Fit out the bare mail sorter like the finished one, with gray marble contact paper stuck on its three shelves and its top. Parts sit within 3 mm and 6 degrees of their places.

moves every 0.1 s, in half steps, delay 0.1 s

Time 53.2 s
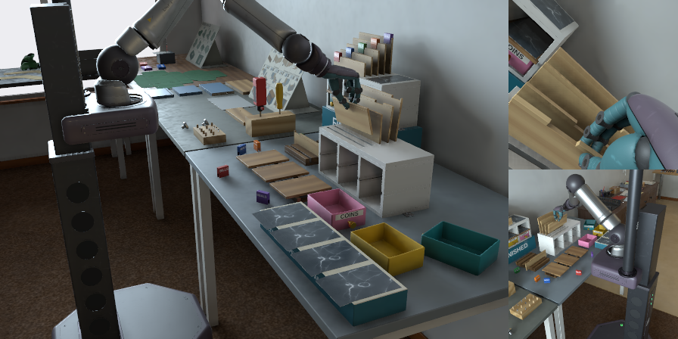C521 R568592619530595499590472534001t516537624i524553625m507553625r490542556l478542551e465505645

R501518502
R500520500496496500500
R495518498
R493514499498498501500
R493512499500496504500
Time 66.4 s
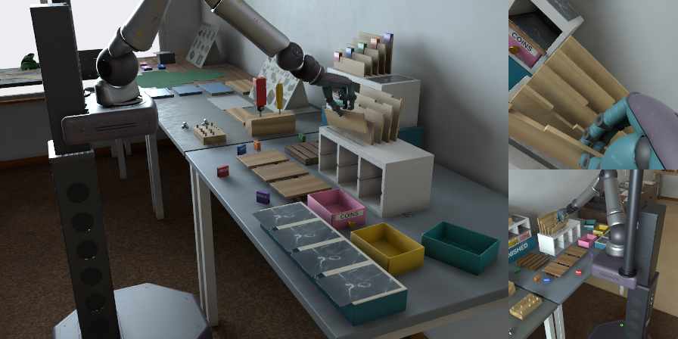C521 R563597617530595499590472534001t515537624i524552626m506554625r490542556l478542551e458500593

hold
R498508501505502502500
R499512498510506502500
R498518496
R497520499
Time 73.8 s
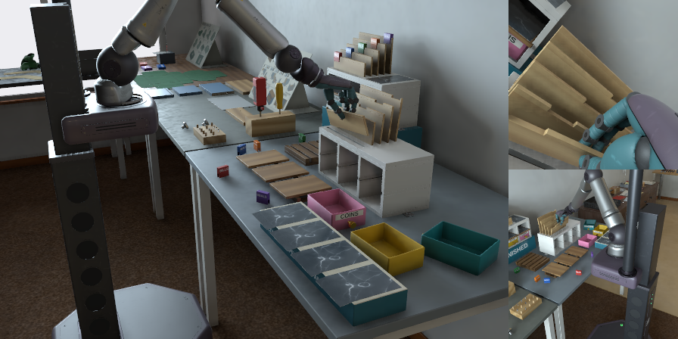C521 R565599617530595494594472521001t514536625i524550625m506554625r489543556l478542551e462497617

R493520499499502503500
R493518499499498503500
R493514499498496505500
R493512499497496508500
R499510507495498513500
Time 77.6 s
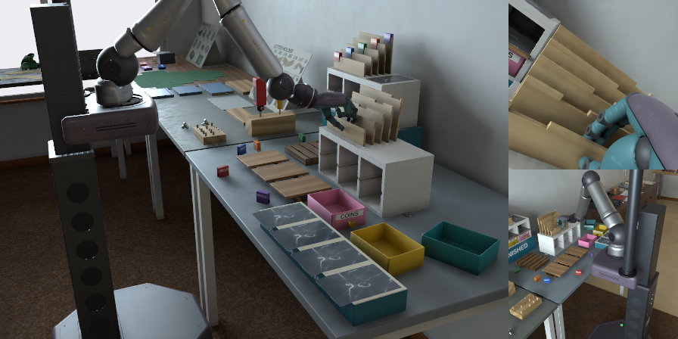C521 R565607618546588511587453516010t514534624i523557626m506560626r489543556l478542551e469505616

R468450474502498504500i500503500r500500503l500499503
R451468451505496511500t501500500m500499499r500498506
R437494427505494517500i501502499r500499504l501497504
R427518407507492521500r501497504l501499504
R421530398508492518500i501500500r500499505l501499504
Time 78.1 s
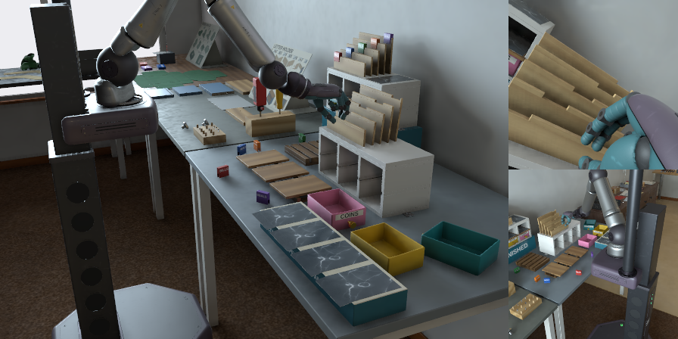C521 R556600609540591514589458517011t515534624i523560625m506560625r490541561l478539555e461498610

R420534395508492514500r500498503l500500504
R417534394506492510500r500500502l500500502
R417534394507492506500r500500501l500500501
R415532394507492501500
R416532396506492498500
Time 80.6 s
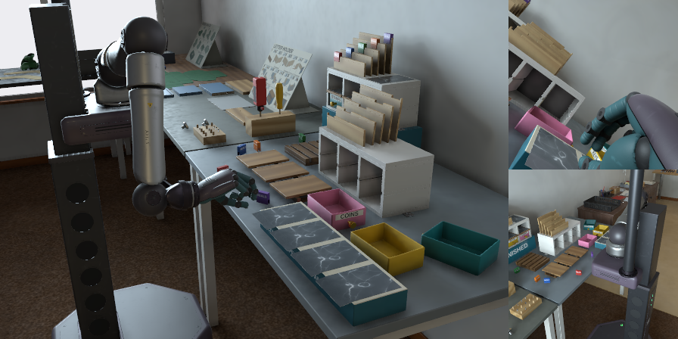C521 R494627533568567529562426526011t515534624i524560626m506560625r490540565l478539559e440536545

hold
hold
hold
R503514501503500492500t500495500i500505499m501505500
R504530505506500484500t500493500i500507499m501506500
R507550506510500476500i500506500
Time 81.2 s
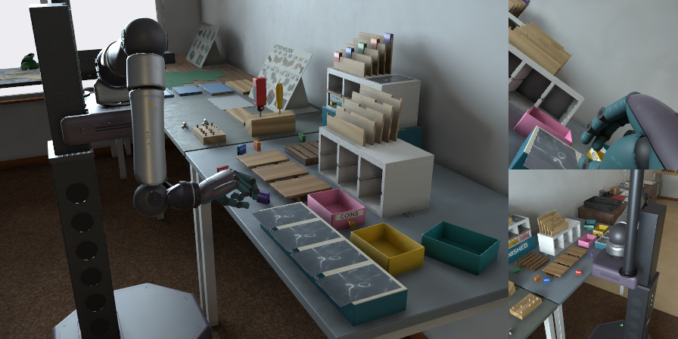C521 R495627533570565529560424525015t515532624i524562625m506562625r490540565l478539559e440536545

R508560508512500471500
R512562508511502469500
R515558511512502471500
R522548512508502477500
R528536515506500484500
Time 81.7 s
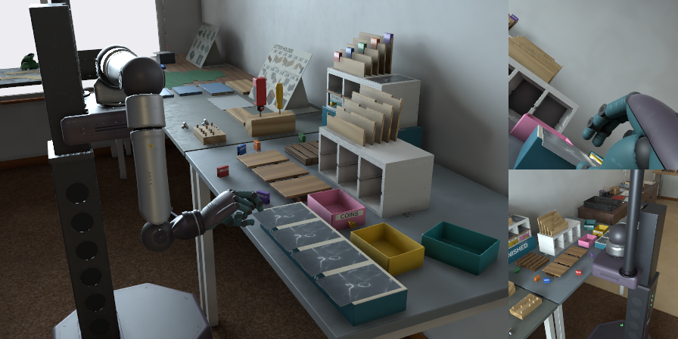C521 R497638535581548534544412518024t515527624i524566625m507566625r490540565l478539559e437556540

R530520514e503522501
R527506513502500495500
hold
hold
R501500502
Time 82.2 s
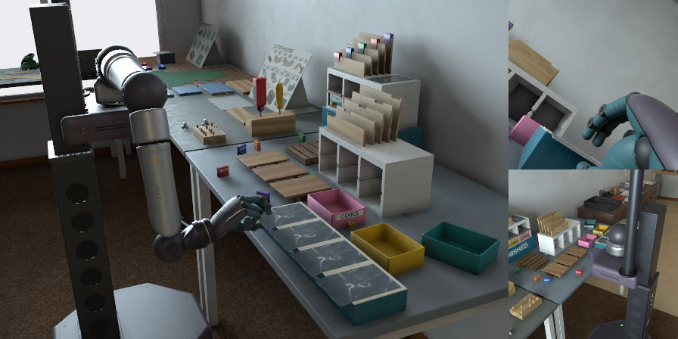C521 R503641537584542535539409516024t515527624i524566625m507566625r490540565l478539559e438565540

hold
hold
R488496496499500503500
R475492491498500505500
R466488486498500505500
R467490488498500505500
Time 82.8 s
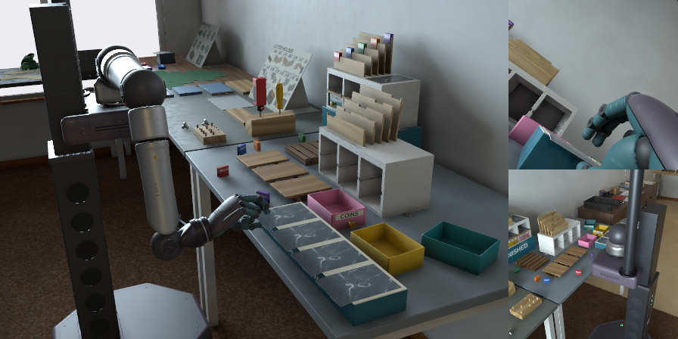C521 R500640536583544534541410517024t515527624i524566625m507566625r490540565l478539559e437563540

R477494492
hold
hold
hold
hold
R499482498497500508500
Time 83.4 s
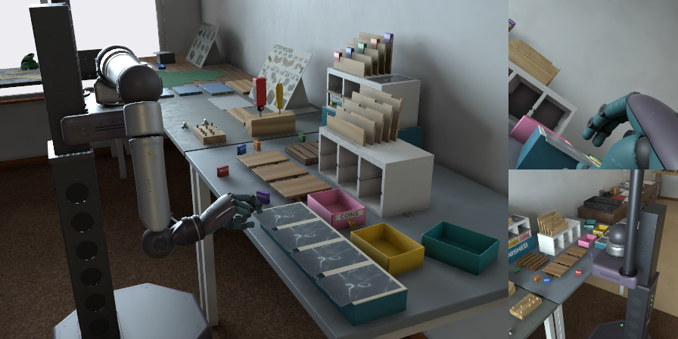C521 R497639535582546534542411517024t515527624i524566625m507566625r490540565l478539559e436560539

R498464496492500516500
R495444493487500527500
R491438495487500531500
R488446498488500529500
R487460501489500526500
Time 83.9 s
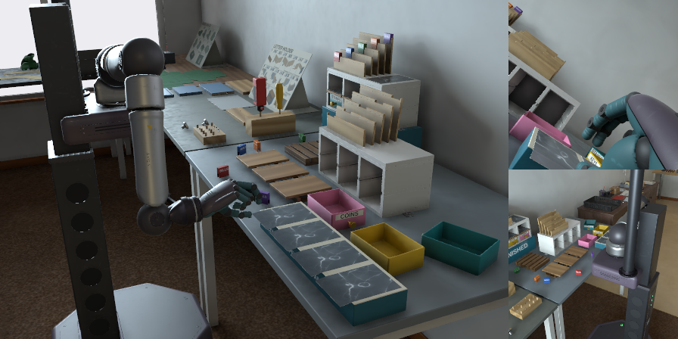C521 R496630533575559530555419523024t515527624i524566625m507566625r490540565l478539559e438546542

R493478503
hold
hold
hold
R501514502501498493500
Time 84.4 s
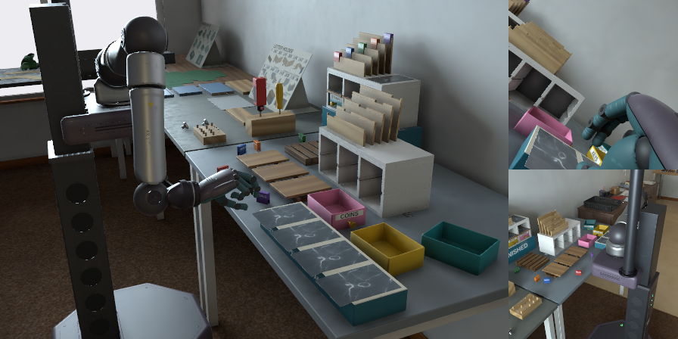C521 R494627533569567528562426525024t515527624i524566625m507566625r490540565l478539559e440536545

R502528504505498485500
R504548505510500476500
R506558504514500470500
R510562504513500469500
R514560507512500471500
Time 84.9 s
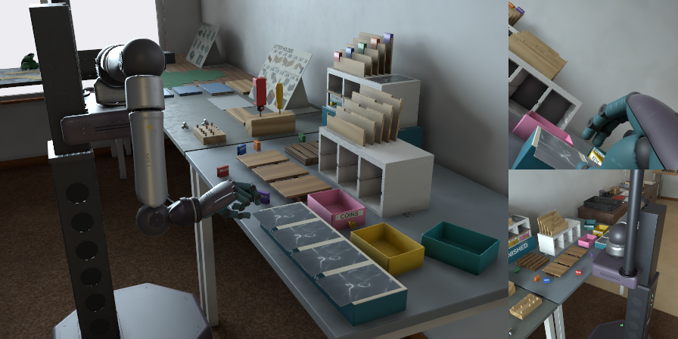C521 R496634534577555532551417521024t515527624i524566625m507566625r490540565l478539559e438547542

R522548510509500479500
R528536515506500484500
R530518514e503520501
R525506513
R516500508
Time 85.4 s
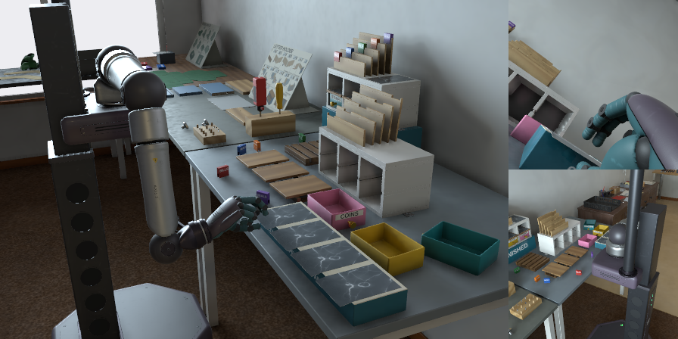C521 R501641536583543535539410517024t515527624i524566625m507566625r490540565l478539559e438564540

hold
hold
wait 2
Rt500504500i500495500m500496500
hold
Rt500504500i500495500m500496500
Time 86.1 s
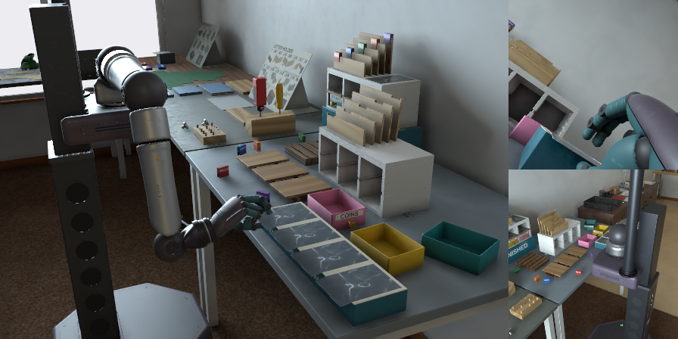C521 R503641537583543535539410517023t515528624i524566625m507566625r490540565l478539559e438564540

Rt500504500i500494500m500496500
Ri500495500m500496500
Rt500503500i500494500m500496500
Rt500503500i500494499m500495500
Rt500504500i500494500m500495500
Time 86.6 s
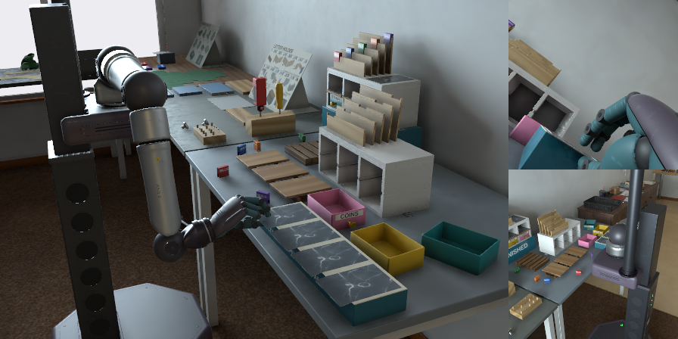C521 R502641537583543535539410517009t515533624i524557626m507559625r490540565l478539559e438564540

Ri500495500m500495500
Rt500504500m500495500
Rt500504500
Rt500501500i499497499m499500500
Rt501505498i498495498m499499498r500501499l501500499
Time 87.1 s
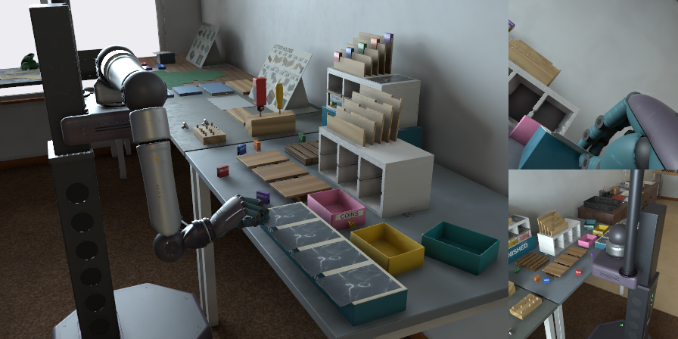C521 R502641537583543535539410517000t515537624i524552626m507552625r490540565l478539559e438564540

Rt501507497i498494498m499497498r500500497l501500497
R501498502499500503500
R505490502496500510500t501507498i499494498r500500497
R510482502490500522500r500500497l501501498
R515472505485500532500l501501498
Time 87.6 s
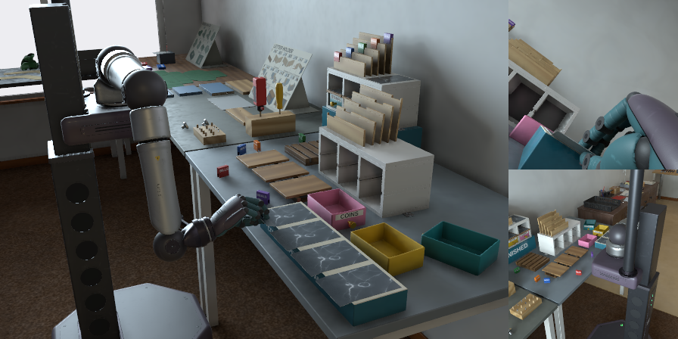C521 R503640537583544535541410517000t515538624i524550626m506551624r490540563l479539557e438563540

R523460508484500535500t500507498r500500497l500501498
R529444512487500531500
R537432515490500524500r500501497l500500498
R544426517494500516500
R544420518496500510500m500497499r500501498l500501498
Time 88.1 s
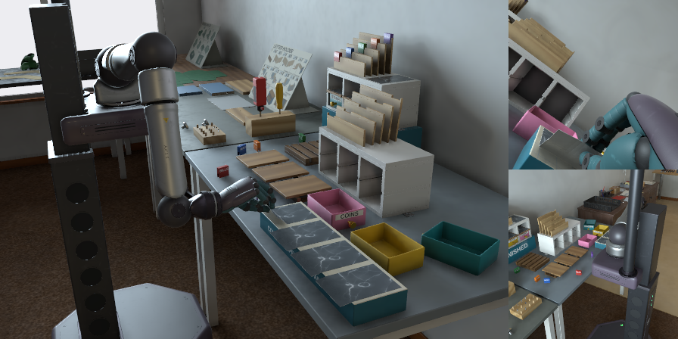C521 R507632539571564530559423525000t515538624i524550626m506551624r490540559l479540554e445542546

R544418518497500508500
R543416519495500509500
R540414518494500511500r500501499l500501499
R531410524492500516500e495394567
R520410533488500524500
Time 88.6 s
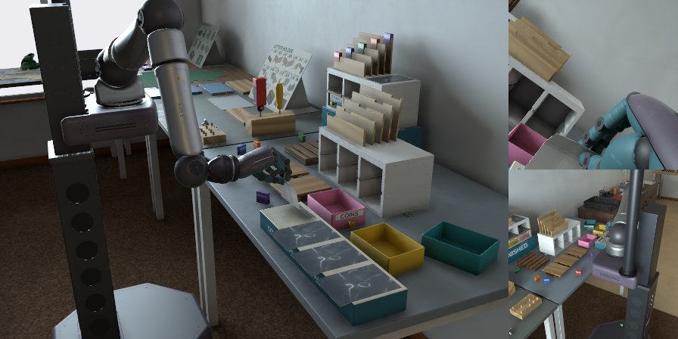C521 R516615542565571527565429527000t515538624i524549625m506551625r490541557l478541552e448524556

R509424559490500528500r499501499
R502452592490500524500
R499478622492500518500
R496496636494500516500
R495502640495500513500
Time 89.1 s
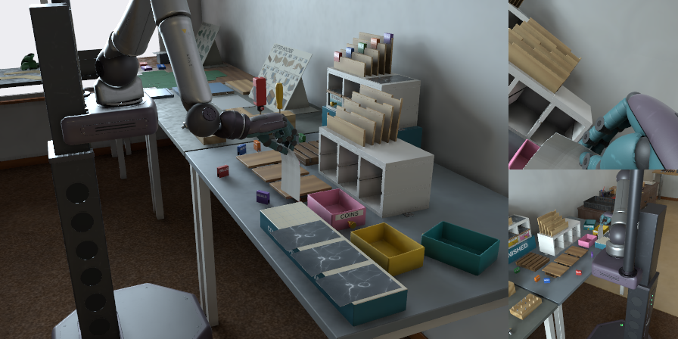C521 R519602556553582522576443532000t515538624i524549625m506551625r490542556l478542551e447503573

R495506640496500512500
R494508641496500510500
R494510641496500510500
R492510642496500510500
R491510640496500510500
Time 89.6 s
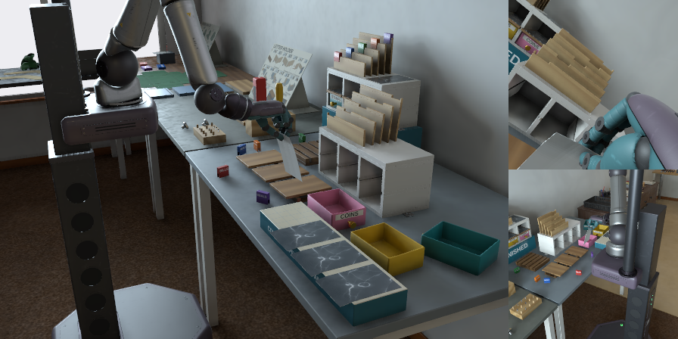C521 R518602585545587519581451533000t515538624i524549625m506551625r490542556l478542551e447494588

R491510640498500510500
R491510640497500508500
R489510641499500507500
R488510639498500505500
R488510639498500505500
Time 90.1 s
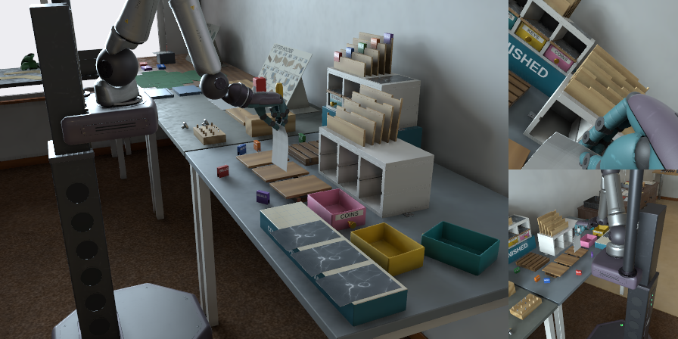C521 R516604615539591516584458534000t515538624i524549625m506551625r490542556l478542551e447489602

R488508639498500505500i499497499m500497498r500501500
R487508640498500505500
R487506640498502505500
R486506638498502505500
R487508635
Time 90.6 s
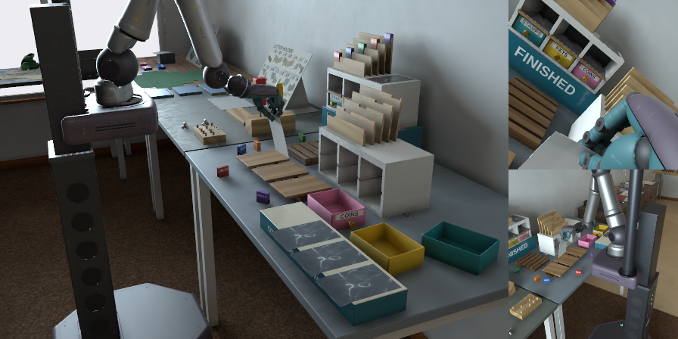C521 R514606644536592515586462535000t515538624i524550626m506551624r490543556l478542551e448487618

R488512622498500505500
R490516602498500505500
R492516568
R496512536
hold
